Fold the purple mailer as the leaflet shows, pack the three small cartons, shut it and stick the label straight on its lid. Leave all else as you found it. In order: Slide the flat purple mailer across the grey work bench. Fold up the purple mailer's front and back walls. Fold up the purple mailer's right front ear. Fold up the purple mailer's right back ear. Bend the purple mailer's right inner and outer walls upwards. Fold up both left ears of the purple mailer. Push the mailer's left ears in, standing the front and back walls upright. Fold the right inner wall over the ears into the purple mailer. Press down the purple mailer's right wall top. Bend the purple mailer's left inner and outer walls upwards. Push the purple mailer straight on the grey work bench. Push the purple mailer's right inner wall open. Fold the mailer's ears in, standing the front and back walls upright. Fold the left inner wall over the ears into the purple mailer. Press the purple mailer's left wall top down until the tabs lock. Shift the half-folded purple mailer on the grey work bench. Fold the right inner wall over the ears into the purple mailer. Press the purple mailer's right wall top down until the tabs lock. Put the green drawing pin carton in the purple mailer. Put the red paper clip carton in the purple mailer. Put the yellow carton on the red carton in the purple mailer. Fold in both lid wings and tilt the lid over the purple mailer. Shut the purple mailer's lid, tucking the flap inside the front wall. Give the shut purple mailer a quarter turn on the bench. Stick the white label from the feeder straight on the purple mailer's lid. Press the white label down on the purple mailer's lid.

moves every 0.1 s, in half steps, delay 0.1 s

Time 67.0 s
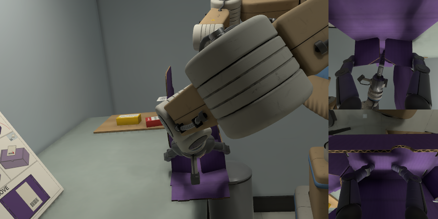C514 R516583459480598503487500401039t500472646i500527646e551492501 L513577429511555583401505509126t500573646i500427646e521514323

L501496506t500498501i500507503
Ri500515503 Lt500499501i500505503
Lt500500501i500504502
L501494506t500499500i500504502
Lt500499500i500504502
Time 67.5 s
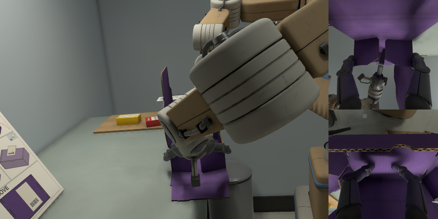C514 R516583459480598503487500401039t500472646i500527647e551492501 L513577429510553584401505509126t500577645i500424645e522515322

L504494505502500501500
L502496504i500504502
Ri500516502 Lt500498501
Rt500496500 Lt500498501i500505502
hold
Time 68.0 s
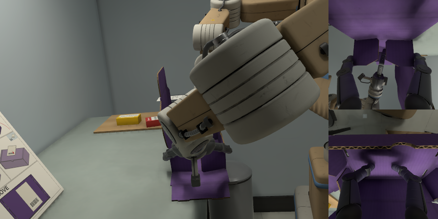C514 R516583459480598503487500401039t500472646i500528647e551492501 L513577429510553584401505509126t500578644i500422645e522515322

hold
Li500505502
R507508500
R507496500500496500500t500498501i500516503
R507484500500492500500 L502498501
R504470501t500501501
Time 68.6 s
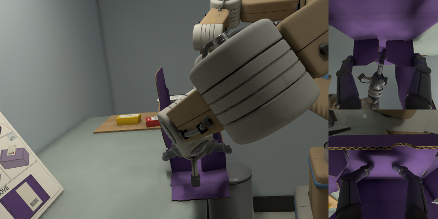C514 R517583459480598502488499401052t500469646i500537648e551491502 L513577430510553584401505509126t500579644i500422645e522515322

R502462501501496498500t500503500i500495500
R502466501i500488498
R501474503i500486497
R503484502i500491498
hold
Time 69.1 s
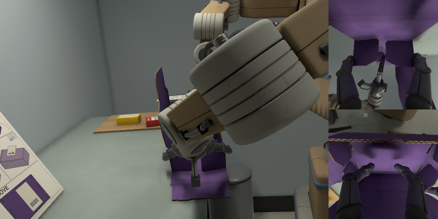C514 R517576459480598502491500400045t500471646i500533648e551487502 L513577429510553584401505509126t500579644i500422645e522515322

Ri500498500
hold
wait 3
R503496502
R505496503
hold
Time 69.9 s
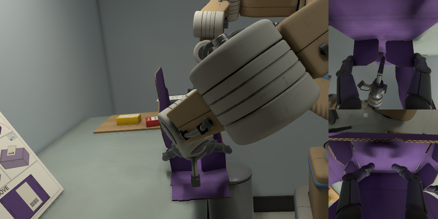C514 R517575460480598502491500400040t500471646i500528647e552486502 L513577429510553584400505509126t500579644i500422645e522515322

R503498502
hold
R502490501
R501452506499500502500e506464509
R503414517495498504500e516426523
R512410548486498503500e531428577
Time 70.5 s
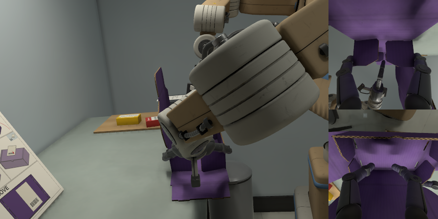C514 R517569460479598501491499400040t500471646i500528647e552483503 L513577429510553584401505509126t500579644i500422645e522515322

R520428580475498502500e547460633
R523448604467500503500
R526462615465500503500
R529474617466500504500
R533482614468502505500
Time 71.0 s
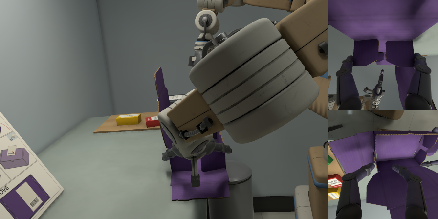C514 R521554482476595478492475403040t500471646i500528647e566474536 L513577430510553584400505509126t500579644i500422645e522515322

R536494614473502509500
R538506613478504512500
R540518610484506513500
R541528606486508515500
R539548594487508513500
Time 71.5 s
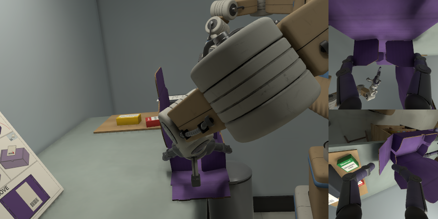C514 R530555511466585460493455411040t500471646i500528647e598485563 L513577430510553584400505509126t500579644i500422645e522515322

R530564572488506511500
R518568535492504509500
R505560496495502504500
R500544478
R500530481
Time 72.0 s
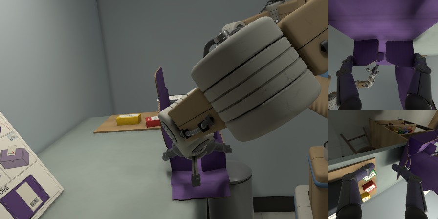C514 R534571521459579454493447415040t500471646i500528647e614496568 L513577430510553584400505509126t500579644i500422645e522515322

R503514488
R502506494499500502500
hold
R501498498
hold
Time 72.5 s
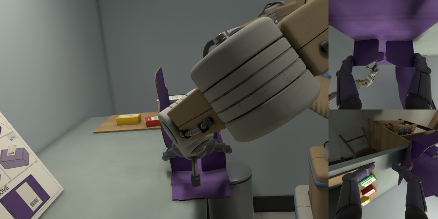C514 R534574519458578454493447416040t500471646i500528647e613498567 L513577430510553584400505509126t500579644i500422645e522515322

hold
hold
R501498498
R499498497
R501498496
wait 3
R488484464498498496500
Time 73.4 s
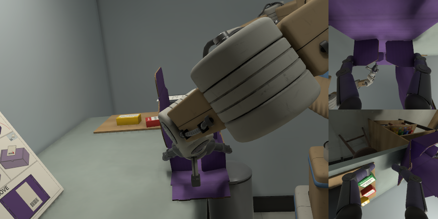C514 R534574519458578454493447415040t500471646i500528647e613498567 L513577430510553584400505509126t500579644i500422645e522515322

R475470429495494492500e437484487
R466460416494490487500
R463462421492488483500
R456466433492488483500
R457472438492488483500i500502500 Lt500495502i500507503
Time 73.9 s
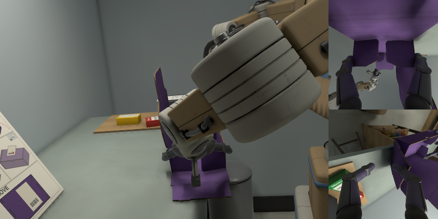C514 R528568504468579448494443418039t500471646i500527647e598495564 L513577430510553584400505509126t500580644i500421644e522515322

R463480440492490487500 Lt500489504i500516506
R471488443489494495500 Lt500482506i500527508
R478496443482498498500 Lt500477507i500536508
R486502445478498500500 Lt500480506i500532506
R492510450477498499500 Lt500479506i500531506
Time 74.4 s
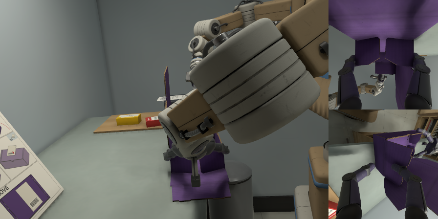C514 R519564488479576438494436423039t500471646i500527646e582495555 L513577429510553584400505509126t500574646i500428647e522515322

R495516456478498500500t500501499i500503501 Lt500481506i500529506
R499526476t500507498i500494499 Lt500485504i500523505
R503530495497500501500t500515496i500483496 Lt500489504i500517505
R506528502503500499500t500509499i500489498 Lt500492503i500512504
R504522501t500501501i500495500e490502493 Lt500494502i500509503
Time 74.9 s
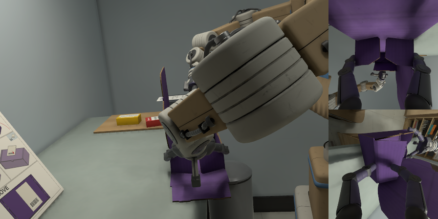C514 R517568481480567428494426433029t500478644i500523645e580502553 L513577429509553584400505508126t500575645i500428647e522515321

R506520499503498499500 Lt500495502i500507502
R503518502504500501500t500500501i500495500 Lt500496502i500506502
R503518502510500499500t500502500 Li500506502
R503516502513500499500 Lt500497502i500504502
R503512502512500500500 Li500505502
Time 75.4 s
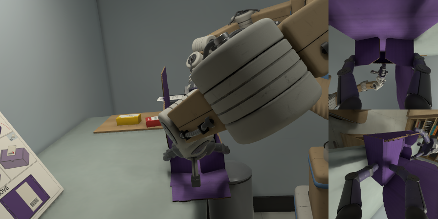C514 R517572481481569430495429430023t500481645i500521646e579502552 L513577429510553584400505508126t500576645i500427647e522515321

R504510501510500499500i500493498 Lt500494502i500507503
R504510498516502498500 Lt500491503i500512504
R503512492525502498500i500494499 Lt500490503i500515504
R504514491533500497500i500498500
R504516491534500496500t500498500i500502501 Li500513504
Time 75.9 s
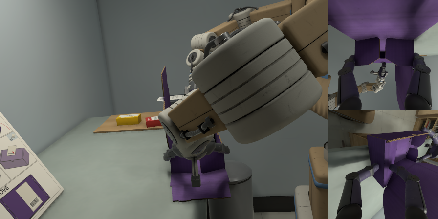C514 R517574480481577439494438422022t500482644i500521645e576500550 L513577429510553584400504508126t500576645i500427647e522515321

R504516491531500496500t500498500i500503501 Lt500493503i500511504
R504514491531500496500 Lt500495502i500508503
R504512493533500497500t500499500 Lt500496502i500506503
R503512495530500498500i500498500 Li500506502
R503514495530500498500 Li500507503
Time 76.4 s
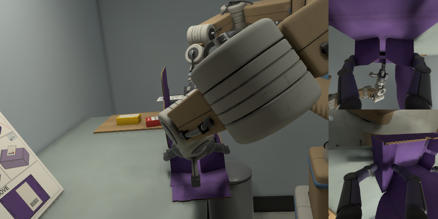C514 R517577479483591463493461408032t500478644i500527646e566494540 L513577429510553584400504509126t500576645i500426647e522515321

R503514495530500498500 Lt500494502i500510503
R502512497530500498500t500501500 Lt500492503i500512504
R502512497530500498500t500500501i500495499 Li500513504
R504516498533500497500t500509498i500483495 Li500512504
R504518501534500499500t500518493i500471489
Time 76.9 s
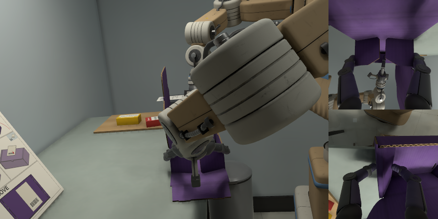C514 R517580478485598486492485401033t500476645i500526646e558490526 L513577429510553584400505509126t500576645i500426647e522515321

R502510504523500498500t500529486i500462480 Li500511503
R504502505507498500500t500529485i500468482
R502498504497498501500t500529485i500478489 Lt500493502
R504496505494500501500t500527486i500480491 Lt500494502i500509503
R503496507494500501500t500527485i500478489 Lt500496502i500508503
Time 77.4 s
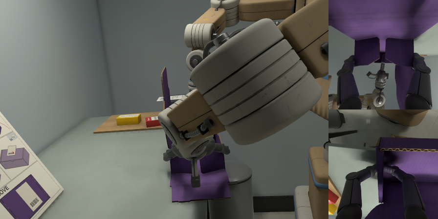C514 R517583479487599501493500400003t500486642i500505639e554490517 L513577429510553584400504509126t500575645i500427646e522515321

R501498506496500502500i500475487 Lt500497501i500506502
R502498504497500501500t500526485i500474485 Lt500498501i500504502
R504498505497500501500
R504498505 Lt500498501i500503501
hold
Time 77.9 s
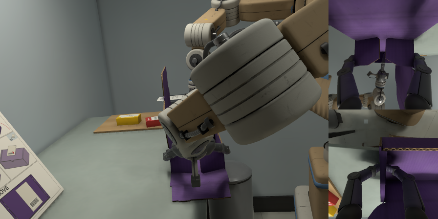C514 R517583480486599498492497400002t500488642i500507641e555490520 L513577429510553584400504509126t500576645i500426646e522515321

Rt500521489i500480491 Lt500495502i500508503
Rt500516492i500488496 Lt500492503i500513504
Rt500510496i500497501 Lt500495502i500508503
R502498504497500501500t500513494i500492498 Lt500496502i500506503
R503498507t500516491i500486494 Lt500497501i500505502
R502500504503500499500t500518489i500480489e498492489 Lt500498501i500504502
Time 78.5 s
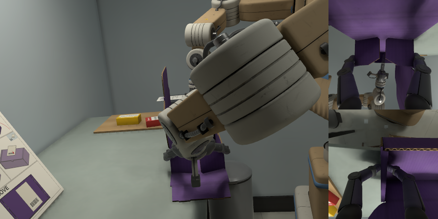C514 R517582480486599497492496400004t500489643i500510643e556490521 L513577429510553584400504509126t500576645i500426646e522515322

R503500499510500499500t500513493i500487494e488490471 Lt500495502i500509503
R502500497510500499500t500510497i500493499
Rt500508497i500494499 Lt500493503i500511503
R502500497503500499500t500503499i500497500 Lt500493503i500511503
R502500497t500500499i500499499
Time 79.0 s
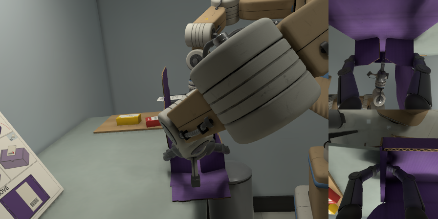C514 R517583480487599502492501400004t500489643i500510644e555488518 L513577429510553584400504509126t500576645i500426647e522515322

R502496497t500499499i500501499
R502494501499500497500t500502499i500499499 Lt500494502i500509503
R501490503498500496500t500500499i500501499 Lt500495502i500508503
R502490504498500496500t500500499i500501499
R503492502 Lt500496502i500507503
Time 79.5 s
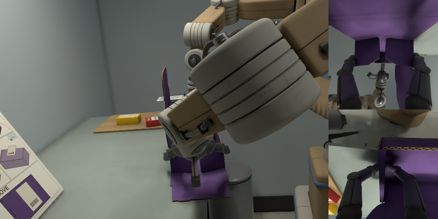C514 R517582480489599502492501400009t500487643i500512644e554488517 L513577429510553584400504509126t500576645i500427646e522515322

R503496502498500499500t500500499i500501500
hold
Rt500501499i500499500 Lt500492503i500511504
Lt500490503i500515504
Ri500497499 Li500516504
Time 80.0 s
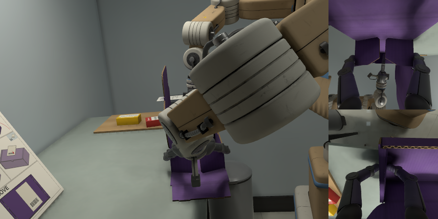C514 R517581480490599501493500400013t500485643i500515644e554488517 L513577429510553584400504509126t500576645i500426647e522515322

Lt500490503
Rt500502500 Lt500492503i500514504
R503496502i500496499 Lt500494503i500511504
R504496505 Lt500495502i500508503
Lt500496502i500507503
Ri500496498 Li500508503
Ri500495498 Lt500495502i500510503
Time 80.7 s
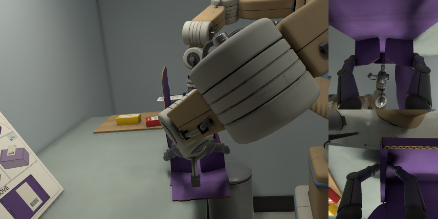C514 R517581481490599501492500400011t500486643i500514644e555488518 L513577429510553584400504509126t500576645i500426646e522515322

Lt500492503i500513504
Lt500490503i500515504
Lt500491503
Lt500492503i500513504
Lt500494503i500512504
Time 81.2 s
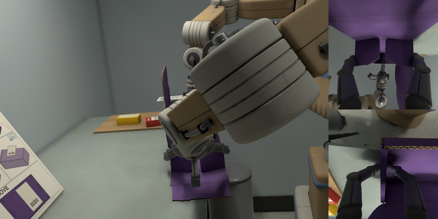C514 R517581481490599501492500400010t500487643i500513643e555488518 L513577430510553584400504509126t500575646i500427647e522515322

Rt500500499i500495498 Lt500495502i500509503
Lt500496502i500508503
Lt500495502i500509503
Lt500494502i500510503
Li500511504
Rt500492502i500505501 Lt500493503i500512504
Rt500489503i500509502 Lt500494502
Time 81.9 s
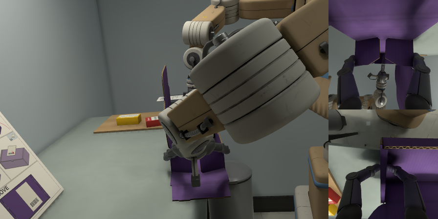C514 R517581481490599501492500400010t500486642i500512643e555488518 L513577430510553584400504509126t500576645i500427647e522515322

Rt500489504i500512503 Li500511503
Rt500495503i500510503 Lt500493503i500512504
Rt500498501i500508502
Lt500494502i500510503
hold
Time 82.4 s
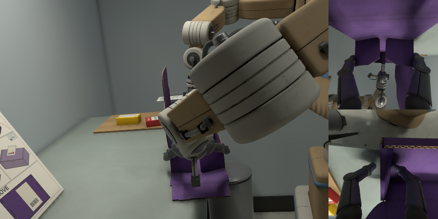C514 R517581481490599501492500400035t500475646i500526647e555488518 L513577429510553584400504509126t500576645i500427647e522515322

Lt500493503i500512504
Ri500499500 Lt500493503
R502500501t500502500i500494499 Lt500495502i500509503
R498502499501498503500t500513496i500478493 Li500510503
R497504498501498506500t500521492i500467486 Lt500493503i500512504
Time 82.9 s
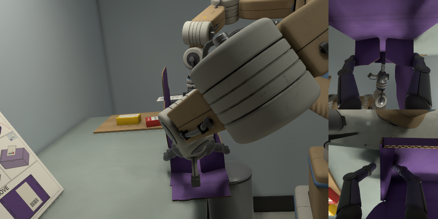C514 R517581481490599501493500400035t500476646i500527647e555488518 L513577429510553584400504509126t500576645i500427647e522515322

R496504499501498506500t500528486i500458477
R496502502499498504500t500515493i500476488 Lt500493503
R499498502495498504500t500519490i500476487
R502496504492500502500i500477487
R503496507490500501500t500524487i500471483 Lt500491503i500513503
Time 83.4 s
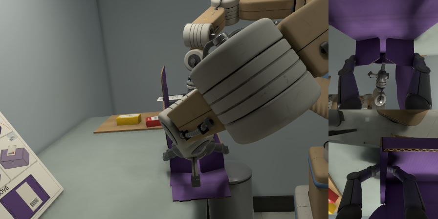C514 R516583481486599499494498400003t500489641i500508641e555489518 L513577429509553584400505508126t500577645i500428647e522515322

R503496507490500501500t500524487i500470482 Li500513504
R503496507492500502500i500469481
R502494504497500501500i500467480 Li500511503
R503494502504500501500 Lt500493503i500510503
R503496499510500499500 Li500509503
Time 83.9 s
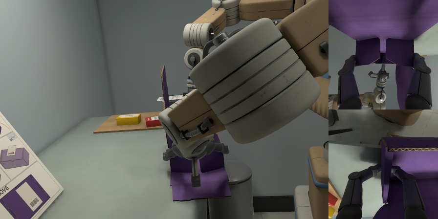C514 R516582481486599494494493400002t500491642i500510642e557489524 L513577430509553584400505508126t500576645i500428647e522515322

R503496499513500499500 Li500508503
R502496501510500499500 Lt500494503
R502496501 Lt500493503
Lt500491503i500512503
Lt500489504i500514504
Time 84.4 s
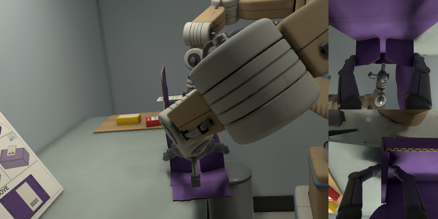C514 R516582481486599501494500400002t500490642i500509642e555488519 L513577429509553584400504508126t500577645i500427647e522515322

Lt500489504i500515504
Rt500519490i500473485 Lt500490504i500514504
Rt500514494i500481491 Lt500491503i500512503
Rt500508497i500488496 Lt500492503
Rt500506498i500492498 Li500511503
Rt500504499i500495499 Lt500493503i500510503
Rt500503499i500497499 Lt500494503i500508503
Rt500503499i500498499 Lt500495502i500506502
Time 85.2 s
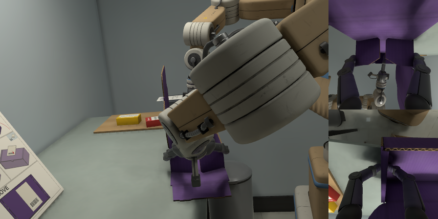C514 R516582481486599501494500400005t500489644i500511644e555488519 L513577430509553584400504508126t500577645i500428647e522515322

Rt500505499i500497500 Lt500497501i500503501
Rt500504499 Lt500499500i500501500
Ri500497500 Lt500502499i500498500
Ri500495499 Lt500504498i500496499
Lt500506496i500493496
Li500495497
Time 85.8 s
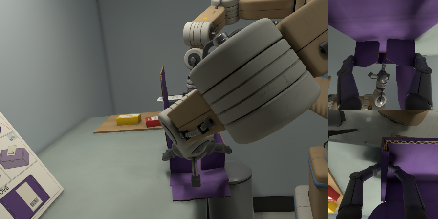C514 R516582481486599501494500400006t500489644i500512645e555488519 L513577429510553584400505509126t500581643i500422645e522515322

Rt500504499 Li500496497
Ri500496499 Li500499498
Lt500498501i500501500
hold
Ri500495498
Lt500499501
L501496498494500501500t500496502i500506503
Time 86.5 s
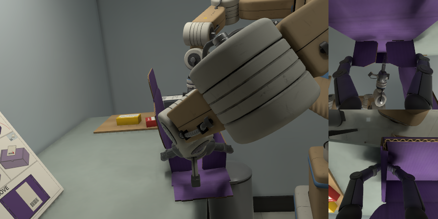C514 R516582481486599501494500400006t500489645i500512645e555488519 L513577429510553584400505509126t500582641i500418642e522515322

L502494494486498503500t500490504i500515505
L501494491480498506500t500487505i500521507
L500494488477498506500t500491504i500515506
L500490486475498505500t500484505i500528507
L499484483472498506500t500472506i500546505
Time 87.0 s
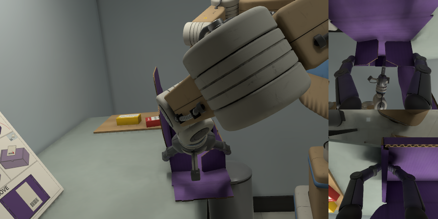C514 R516582481486599501495500400006t500490645i500512645e555488519 L513577427507563577400503507126t500575645i500425645e520512323

L499470476475498505500t500469505i500552502
Ri500495499 L500456467481498504500t500467501i500551493
L499446468485494497500t500466493i500542482e497454493
L500448486492484487500t500460483i500535477e494458501
L501456503496476481500t500469484i500521484e493474507
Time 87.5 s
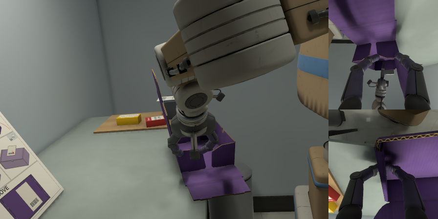C514 R516582481486599501495500400006t500489645i500512646e555488519 L512569420504576564400501504025t500531649i500490644e518502322

L502474508500482486500t500502502i500479511e495490508
Lt500508505i500477513
L502496501
hold
Rt500506498i500493498 L503496502500500500500t500501500i500496501
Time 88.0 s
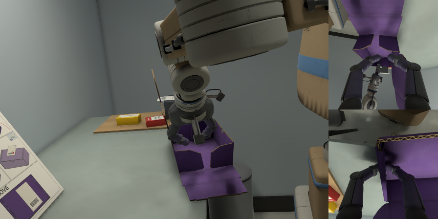C514 R516582481486599501495500400006t500489645i500512646e555488519 L512564420503577564401510492021t500520646i500483646e518498322

Rt500514493i500481491 L503492507501494496500
R503498499t500524486i500467479 L502486511500484488500
Rt500530480i500459470 L502482518501476484500
Ri500460471 L501480524501472479500
L501480527504468476500
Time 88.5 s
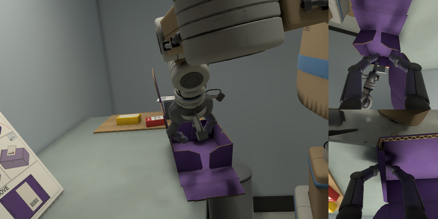C514 R516582481486599501495500400003t500491644i500510645e555488518 L511562422502576565403517483025t500521646i500480647e517498324

L501480527504468476500
L501482527504468476500
L500482529504468476500
L501486532504468476500
L501486534504468476500
